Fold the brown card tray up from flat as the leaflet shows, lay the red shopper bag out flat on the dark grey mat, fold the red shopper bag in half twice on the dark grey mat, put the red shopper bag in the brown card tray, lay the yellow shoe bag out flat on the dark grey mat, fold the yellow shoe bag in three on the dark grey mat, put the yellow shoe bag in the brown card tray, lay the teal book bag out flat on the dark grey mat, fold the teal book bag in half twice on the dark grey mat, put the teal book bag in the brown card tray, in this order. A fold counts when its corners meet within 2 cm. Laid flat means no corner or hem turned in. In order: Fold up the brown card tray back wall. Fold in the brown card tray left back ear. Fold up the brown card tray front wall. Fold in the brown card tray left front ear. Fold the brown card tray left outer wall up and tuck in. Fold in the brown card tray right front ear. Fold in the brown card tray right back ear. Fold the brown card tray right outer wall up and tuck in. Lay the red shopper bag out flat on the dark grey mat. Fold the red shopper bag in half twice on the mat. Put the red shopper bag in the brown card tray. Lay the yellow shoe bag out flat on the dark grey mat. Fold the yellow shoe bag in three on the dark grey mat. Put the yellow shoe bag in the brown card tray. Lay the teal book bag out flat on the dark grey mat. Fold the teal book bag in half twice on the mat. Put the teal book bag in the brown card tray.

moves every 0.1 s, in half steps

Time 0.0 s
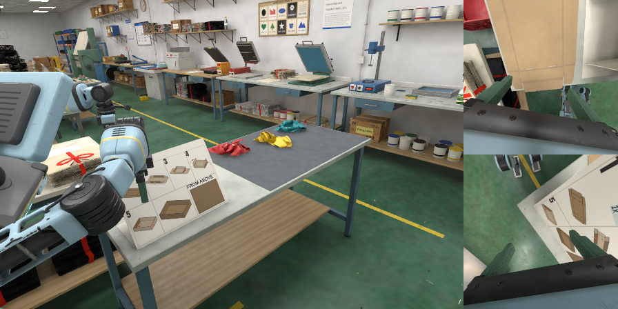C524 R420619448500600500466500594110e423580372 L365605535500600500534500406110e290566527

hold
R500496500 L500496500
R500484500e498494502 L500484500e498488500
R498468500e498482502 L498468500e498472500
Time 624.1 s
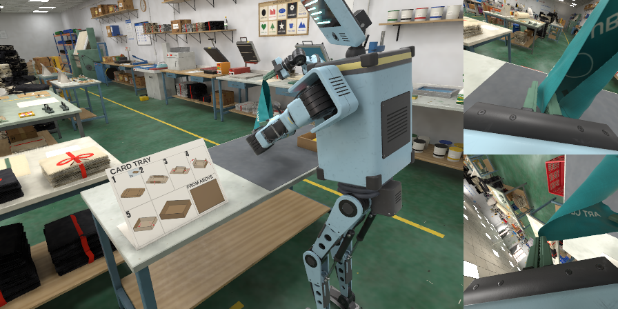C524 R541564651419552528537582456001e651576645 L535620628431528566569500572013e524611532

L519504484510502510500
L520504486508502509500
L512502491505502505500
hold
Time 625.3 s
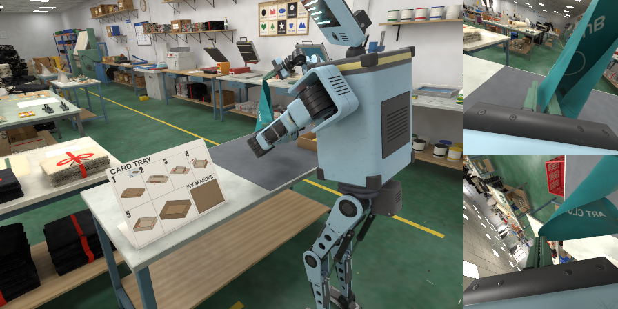C524 R541564651419552528537582456001e651576645 L538621626430521569570500571013e525613530

hold
hold
hold
hold
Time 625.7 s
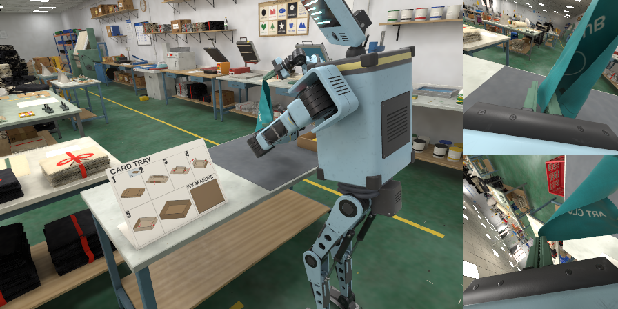C524 R541564651419552528537582456001e651576645 L538621626430521569570500571013e525613530

hold
hold
hold
hold
hold
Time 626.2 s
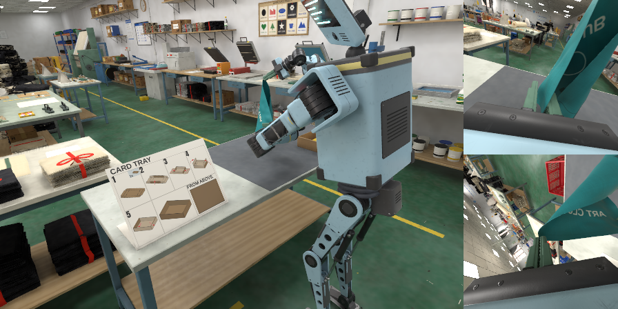C524 R541564651419552528537582456001e651576645 L538621626430521569570500571013e525613530

L512498487500500500503e498498500
L524494477500500500507
L529492473
L528494476
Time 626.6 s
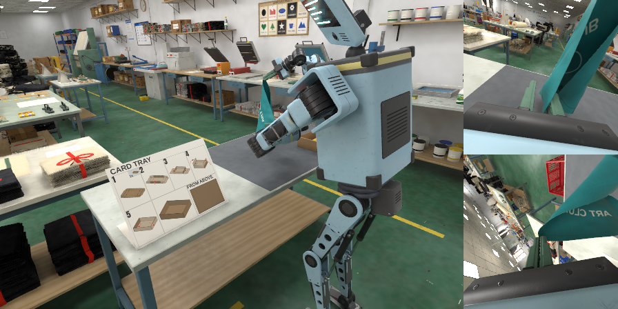C524 R541564651419552528537582456001e651576645 L542620622430521569570500571020e526614530

L517498484
hold
hold
hold
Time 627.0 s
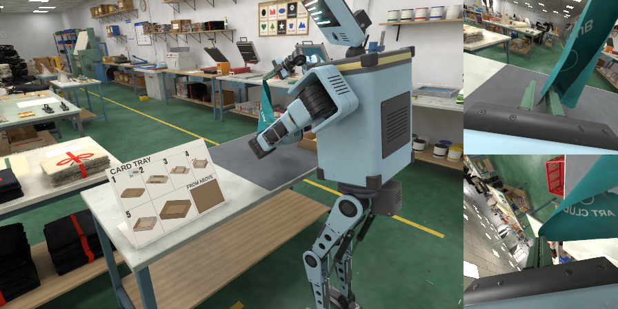C524 R541564651419552528537582456001e651576645 L545619620430521569570500571020e526615530

hold
hold
hold
hold
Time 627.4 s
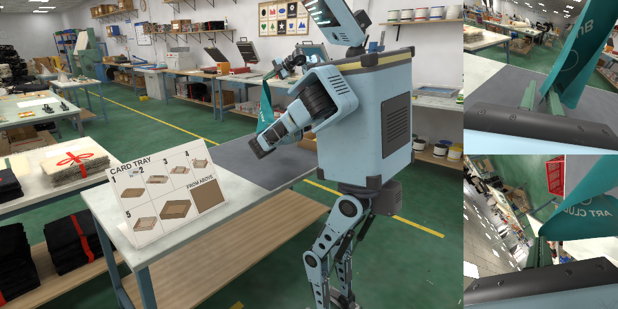C524 R542564651419552528537582456001e651576645 L545619620430521569570500571020e526615530

hold
hold
hold
hold
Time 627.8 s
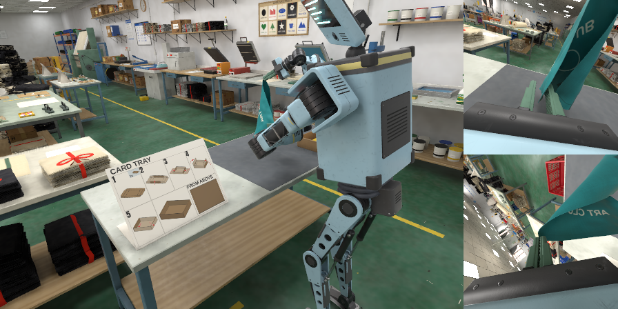C524 R541564651419552528537582456001e651576645 L545619620430521569570500571020e526615530

hold
hold
hold
hold
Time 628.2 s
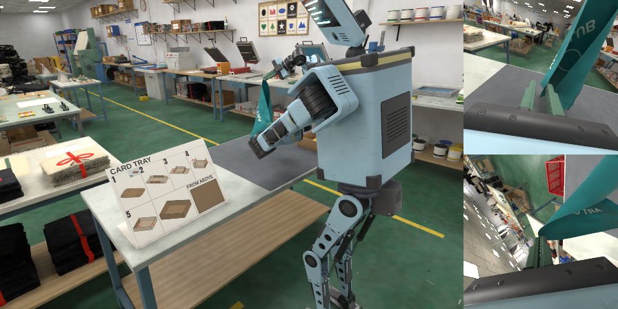C524 R541564651419552528537582456001e651576645 L545619620430521569570500571020e526615530

hold
hold
hold
hold
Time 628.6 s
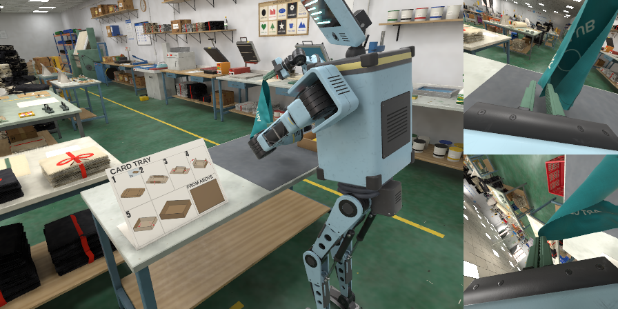C524 R541564651419552528537582456001e651576645 L545619620430521569570500571020e526615530

hold
hold
hold
hold
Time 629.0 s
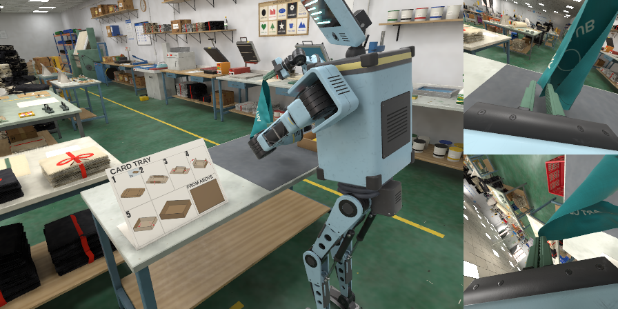C524 R541564651419552528537582456001e651576645 L545619620430521569570500571020e526615530

hold
hold
hold
hold
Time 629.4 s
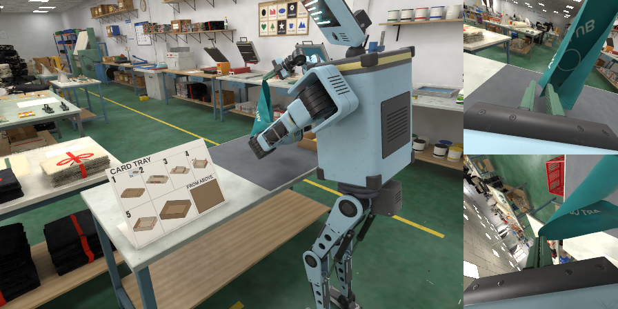C524 R541564651419552528537582456001e651576645 L545619620430521569570500571020e526615530

hold
hold
hold
L500500502
L499506504500502502500
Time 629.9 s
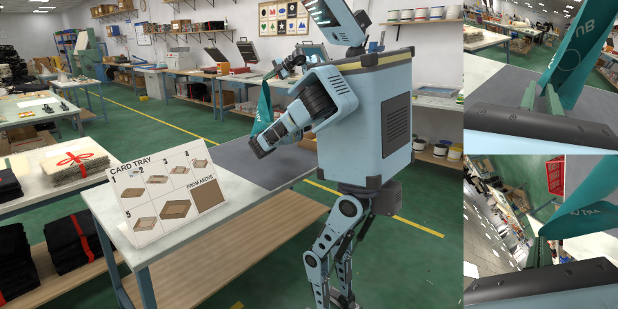C524 R541564651419552528537582456001e651576645 L545620620430521569570500571020e526615530

L498510509503504504500
L496514511503506504500
L496514509502504502500
L497508505502502502500
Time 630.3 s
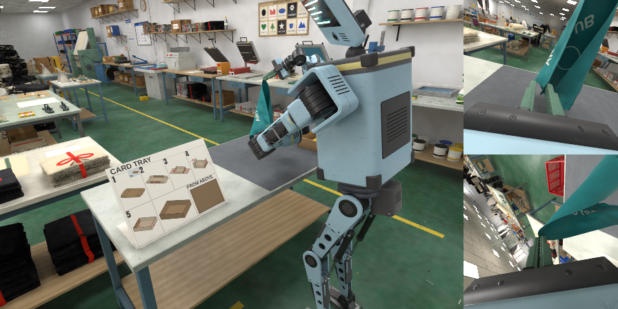C524 R541564651419552528537582456001e651576645 L544622622432518571572500569020e526615529

hold
hold
hold
hold
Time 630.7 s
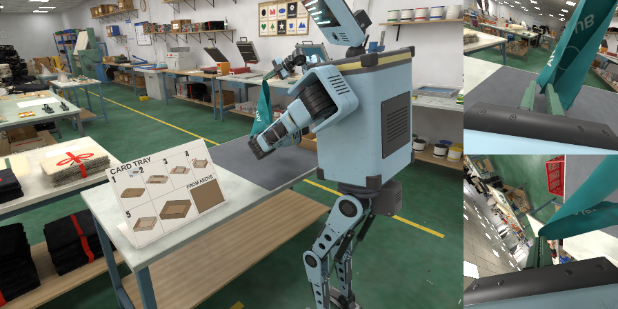C524 R541564651419552528537582456001e651576645 L544622622432517572573500569020e526615529

hold
hold
hold
hold
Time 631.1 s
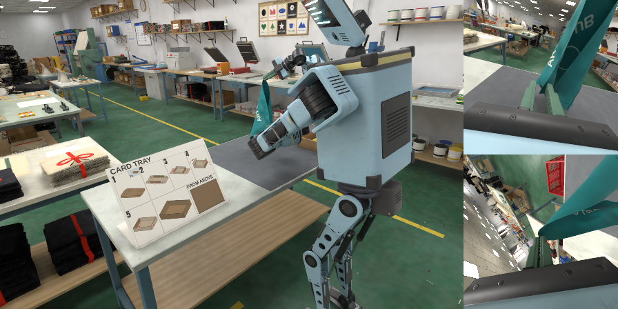C524 R541564651419552528537582456001e651576645 L544622622432517572573500569020e526615529

hold
hold
hold
hold
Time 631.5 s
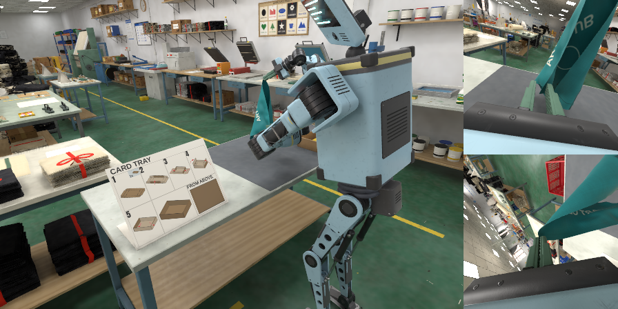C524 R541564651419552528537582456001e651576645 L544622622432517572573500569020e526615529

hold
hold
hold
hold
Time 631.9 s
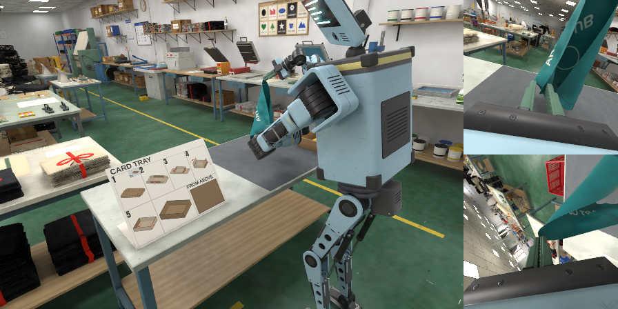C524 R541564651419552528537582456001e651576645 L544622622432517572573500569020e526615529

hold
hold
hold
hold
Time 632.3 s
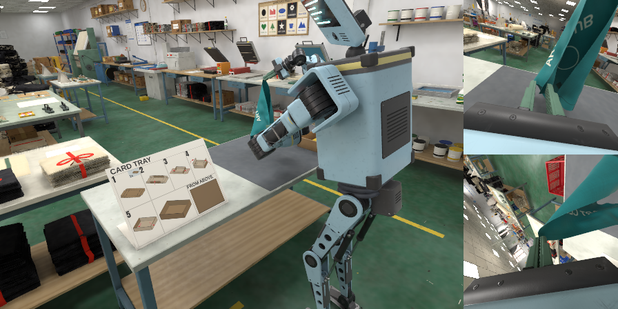C524 R541564651419552528537582456001e651576645 L544622622432517572573500569020e526615529

hold
hold
hold
hold
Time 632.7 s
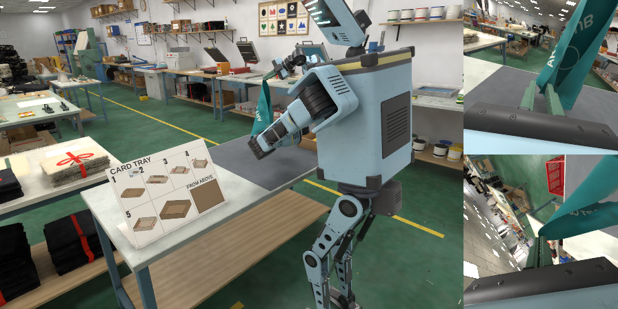C524 R541564651419552528537582456001e651576645 L544622622432517572573500569020e526615529

hold
hold
hold
hold
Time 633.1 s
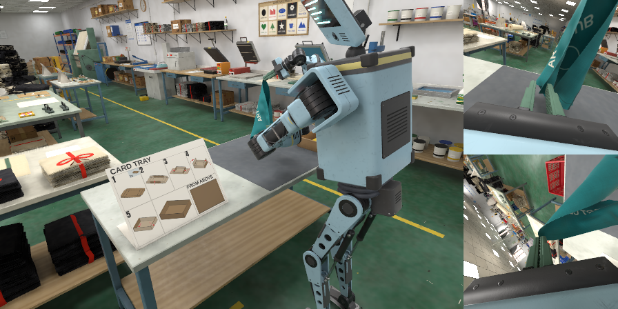C524 R541564651419552528537582456001e651576645 L544622622432517572573500569020e526615529

hold
hold
hold
hold
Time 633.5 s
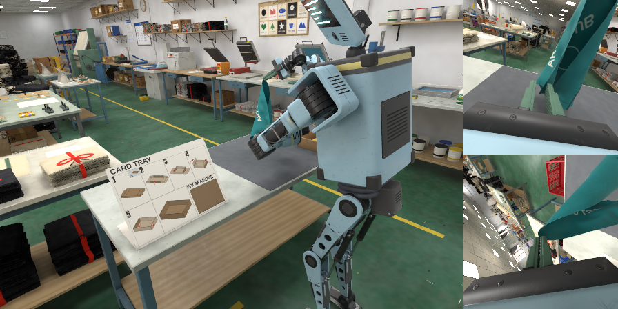C524 R541564651419552528537582456001e651576645 L544622622432517572573500569020e526615529

hold
hold
hold
hold
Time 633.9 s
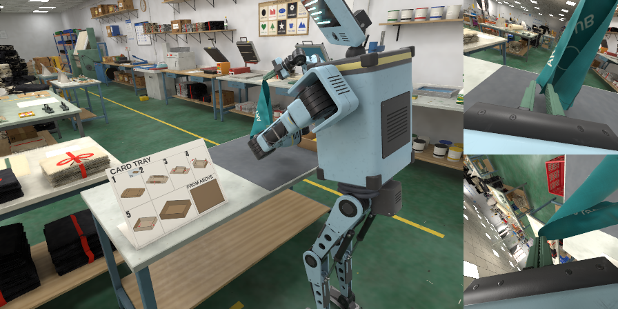C524 R541564651419552528537582456001e651576645 L544622622432517572573500569020e526615529

hold
hold
hold
hold
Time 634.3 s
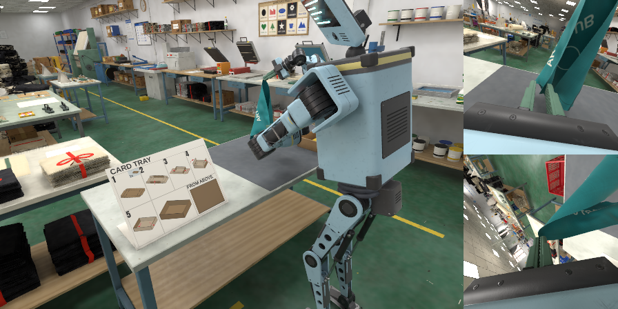C524 R541564651419552528537582456001e651576645 L544622622432517572573500569020e526615529

hold
hold
hold
hold
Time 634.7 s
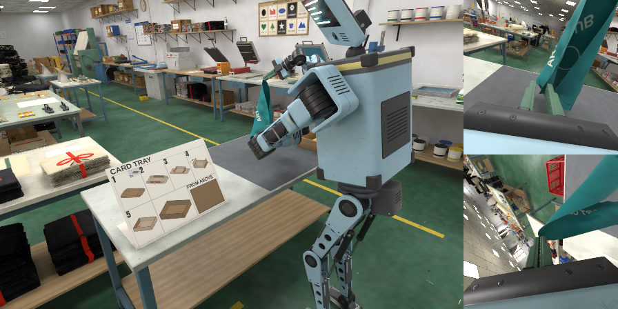C524 R541564651419552528537582456001e651576645 L544622622432517572573500569020e526615529

hold
hold
hold
hold
